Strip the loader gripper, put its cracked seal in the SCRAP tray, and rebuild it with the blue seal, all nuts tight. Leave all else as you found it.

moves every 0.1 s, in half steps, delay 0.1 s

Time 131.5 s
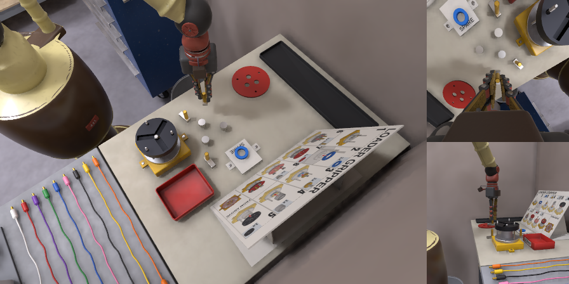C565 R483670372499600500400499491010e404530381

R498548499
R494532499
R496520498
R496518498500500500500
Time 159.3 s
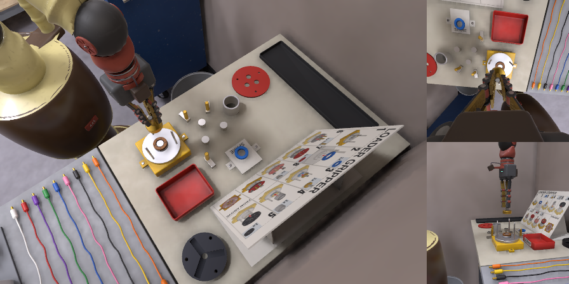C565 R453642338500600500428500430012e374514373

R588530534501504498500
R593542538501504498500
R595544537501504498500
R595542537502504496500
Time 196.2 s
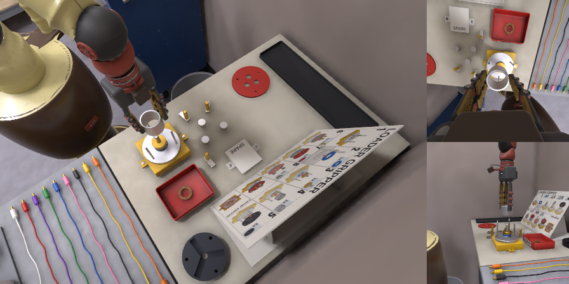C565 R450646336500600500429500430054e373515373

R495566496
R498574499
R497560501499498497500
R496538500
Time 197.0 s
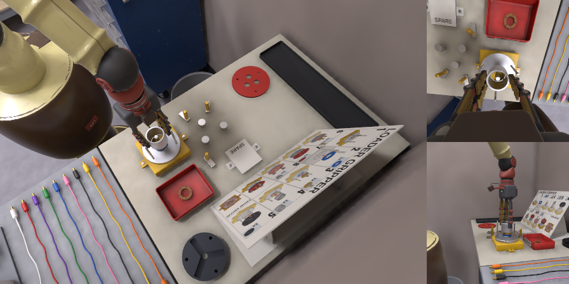C565 R449666336500600500429500429054e382521368

hold
hold
R496512498
R498528499
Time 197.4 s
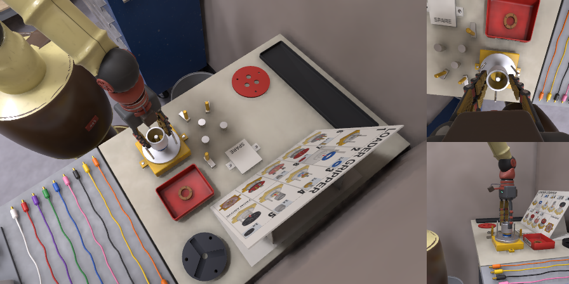C565 R449666336500600500429500429054e383522368

R498532499
R499520497
R496508498
hold
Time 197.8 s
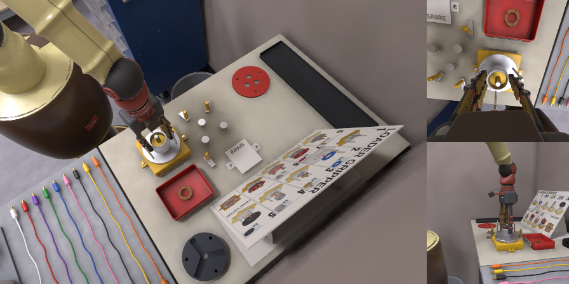C565 R449673336500600500429500429054e386524366

hold
R497498501500500500513
hold
R498498499
hold
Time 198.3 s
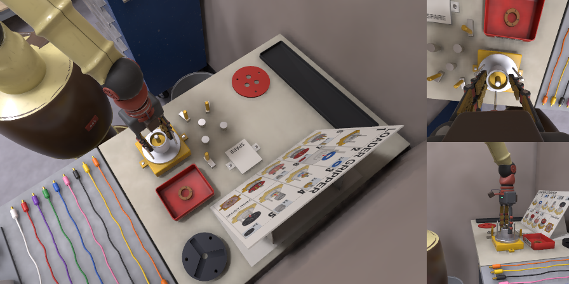C565 R449673336500600500429500429055e386524366

hold
hold
hold
hold
R496470498
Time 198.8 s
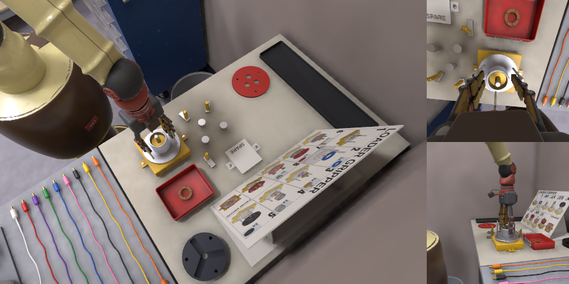C565 R449673336500600500429500429067e386525366

R496442498
R498416499
R496414500500500500540
R501428494502498501540
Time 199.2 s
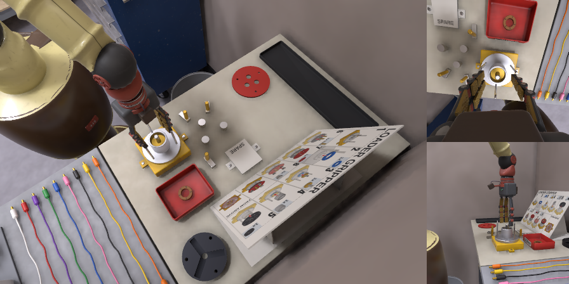C565 R449661336501600499429500429067e381520368

R505452485502494501540
R513478464501486503540
R521496446499478502540
R530514426500472500540
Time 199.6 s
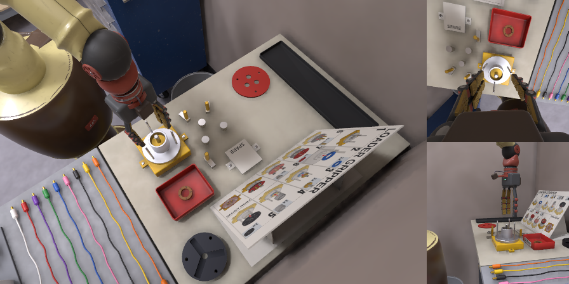C565 R451653331500600500434500424072e378517369

R536524413500468500540
R536530407498464499540
R539532406498462499540
R538532407498462499500
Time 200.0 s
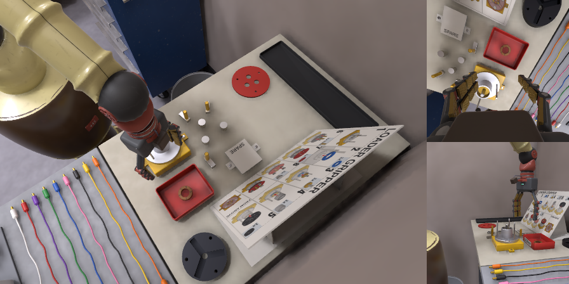C565 R459658313500600501455500411105e387524359

R538532407498464499500
R538532407496464498500
R539532406497464497500
R538532407499464497500
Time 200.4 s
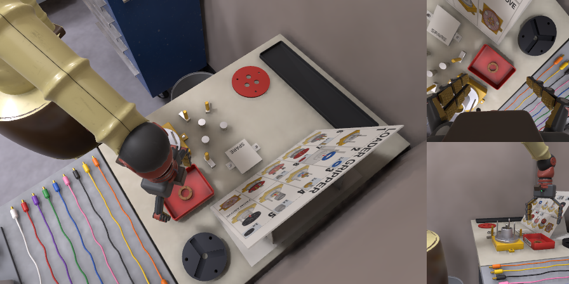C565 R468666294499600501480501402132e397535346

R538532407498464499500
R541532406496462498500
R540534408496464498500
R538536412496464498500
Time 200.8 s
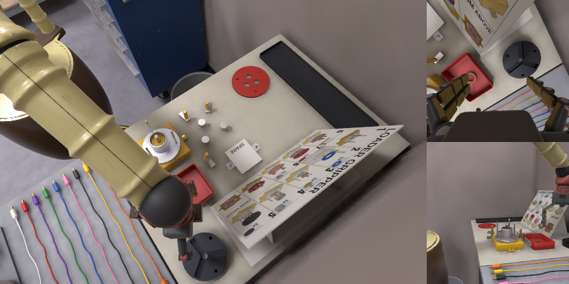C565 R476673274499600501507501400132e406549333

R535538419496466498500
R526536439497472497500
R516532463499480497500
R506516485
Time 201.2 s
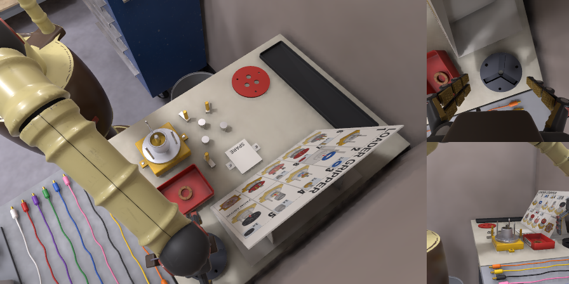C565 R483682259500600501529501404132e412565323

R502502496496498498500
hold
hold
hold
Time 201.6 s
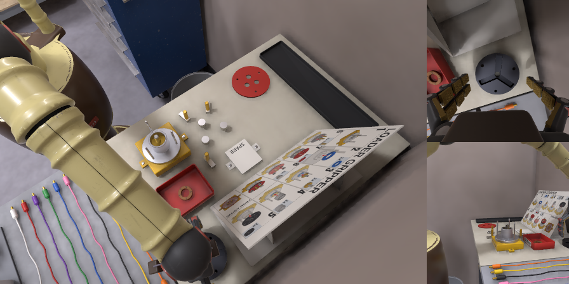C565 R483683257500600500532500405132e413568321

hold
R500496504
R502496505
hold
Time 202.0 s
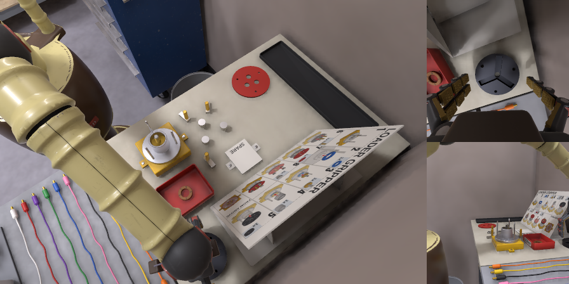C565 R484684257500600500531500405132e413568321

hold
hold
R498514504
R498530504
R498536506
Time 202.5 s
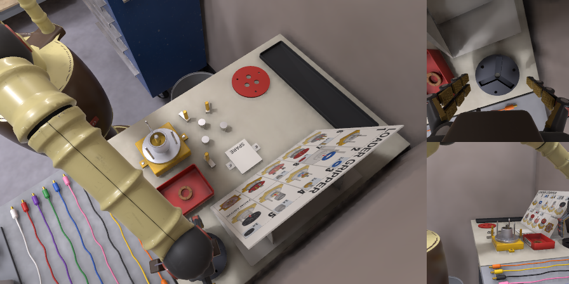C565 R484684257500600500531500405132e413569321

R501526503
R499518502
R498516504
R497510503
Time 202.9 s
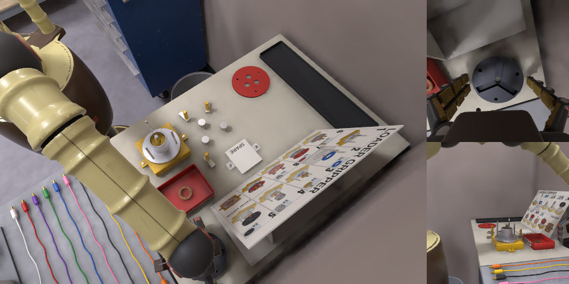C565 R484691258500600500531500405132e414573321

hold
R499496502
R499494502500500500476
hold
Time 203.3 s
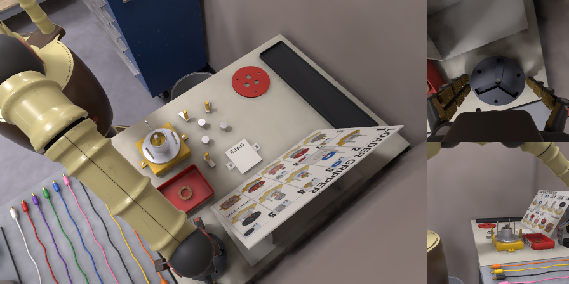C565 R484693258500600500531500405132e414574320

hold
hold
hold
hold
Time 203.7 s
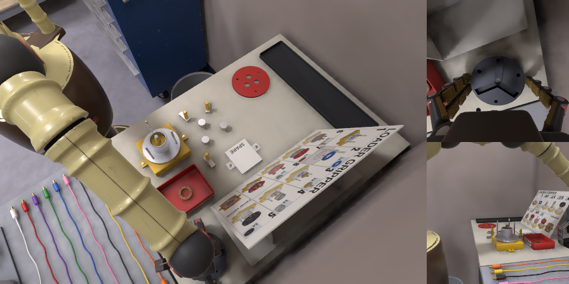C565 R484693258500600500531500405124e415574320

hold
hold
hold
hold
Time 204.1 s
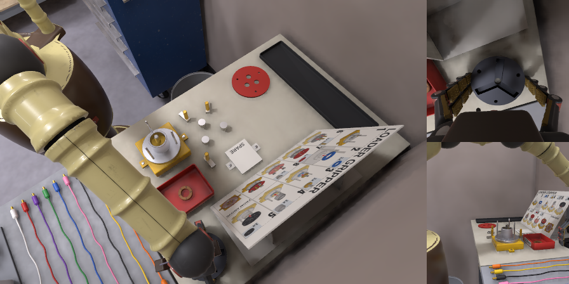C565 R484693258500600500531500405119e415574320

hold
hold
R498470504500504500500
R498440506500512500500
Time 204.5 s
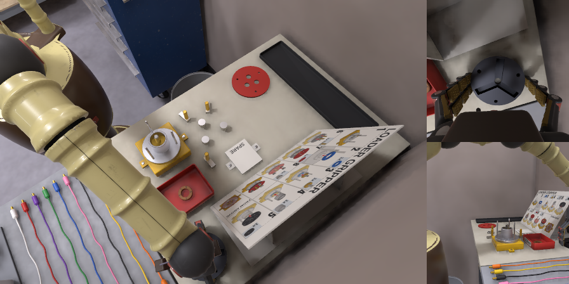C565 R484693258500600500531500405119e415574320

R494408513498520499500
R485398529500526500500
R479406550500530500500
R472422564502530501500
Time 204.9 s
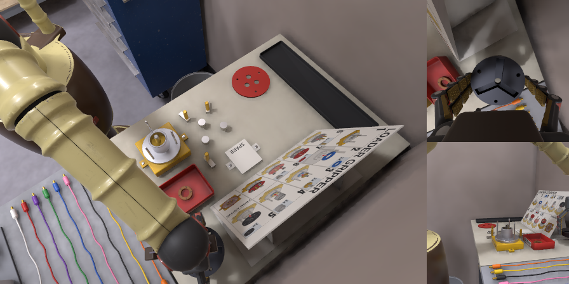C565 R482677261501600500516500401119e411563324

R465444581502530501500
R460456592502532501500
R457466599502534501500
R457466599502534501500
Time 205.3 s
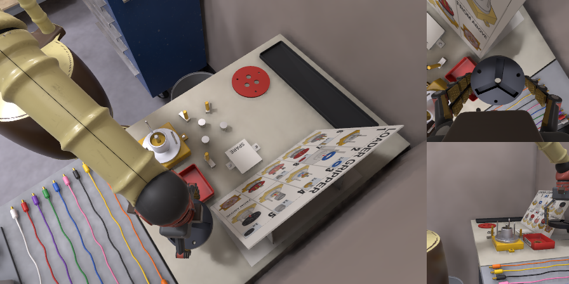C565 R475667278501600499493500400119e404546335

R455468598502532501500
R455468598502532501500
R455470598502532501500
R457468599502534501500
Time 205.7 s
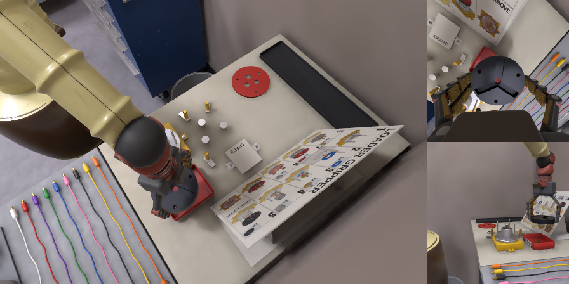C565 R466661298501600499469499405119e396533348

R455468598502534501500
R456468596502532501500
R453472597504532502500
R457478595504532502500
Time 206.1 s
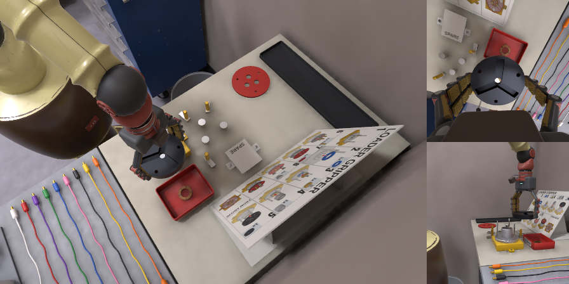C565 R457656319501600499447499415119e386523360

R462490582502528501500
R470504563502522501500
R481518540502516501500
R490526518503510499500
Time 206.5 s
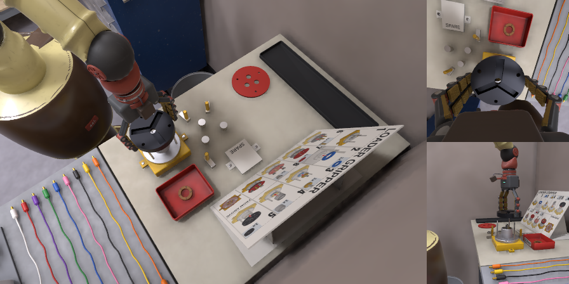C565 R450656335500600499431499427119e378518369

R493526506503506499500
R496518500
R497506501500500500500
hold
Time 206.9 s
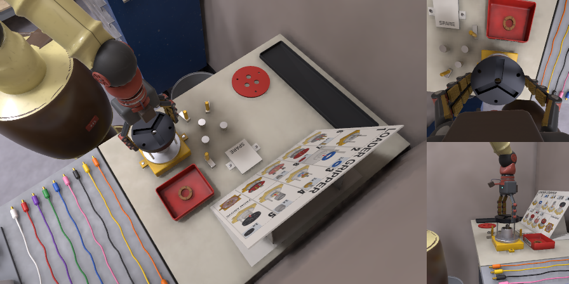C565 R450661336500600500428500430119e380520369

hold
R499510502
R499526502
R499532502
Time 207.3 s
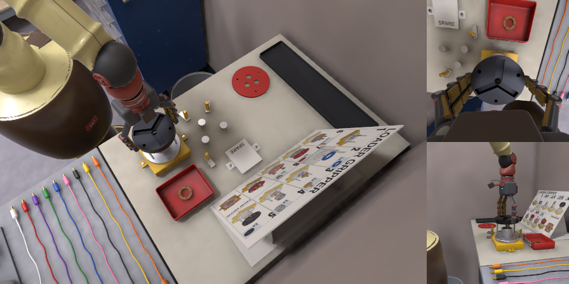C565 R449663336500600500428500430119e381520369

R499526502
R499520502
R499514502
hold
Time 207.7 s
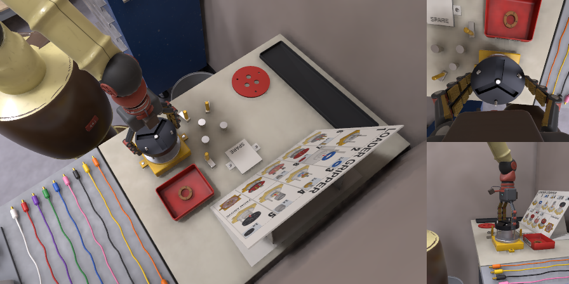C565 R449670336500600500428500430119e385523367

R499498502
hold
hold
R499500502501498498513
hold
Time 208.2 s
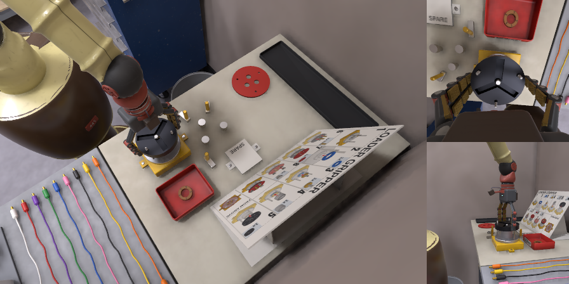C565 R449670336500600500428500430119e385524366

hold
R499498502500500500500
R499498502
hold
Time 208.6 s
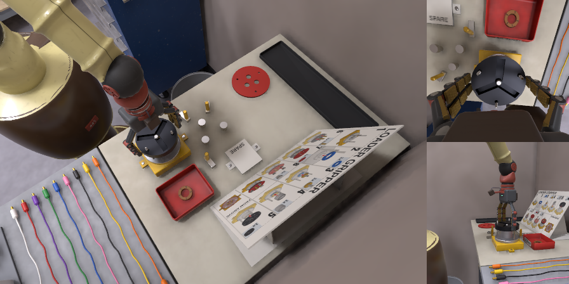C565 R450671336500600500429500430127e386524366

hold
Re511494496
hold
hold
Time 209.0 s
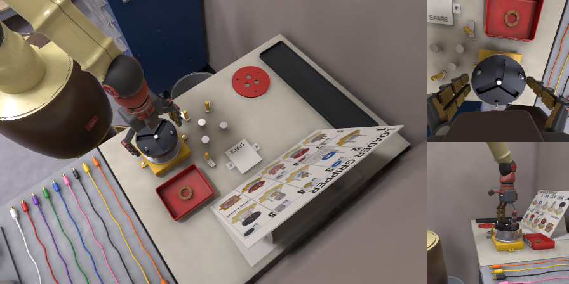C565 R450671336500600500429500430132e386524366

hold
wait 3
R496496498
R494496498
hold
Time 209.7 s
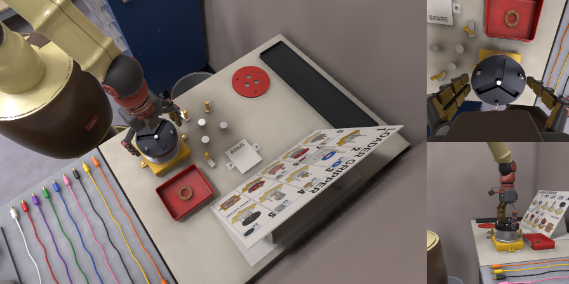C565 R450671336500600500429500430132e386523366

R496498498
hold
hold
R496470498
R497444501500500500460
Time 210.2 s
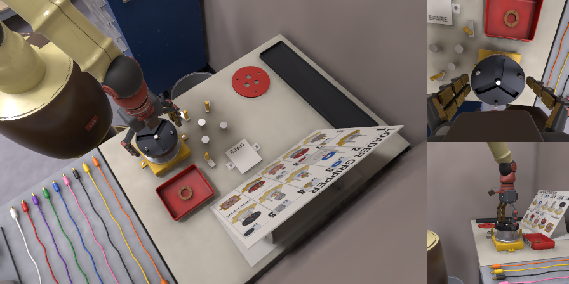C565 R449670336500600500429500430132e386523366

R504434506499508497460
R511444516500514500460
R526460531502520501500
R541474542502522501500
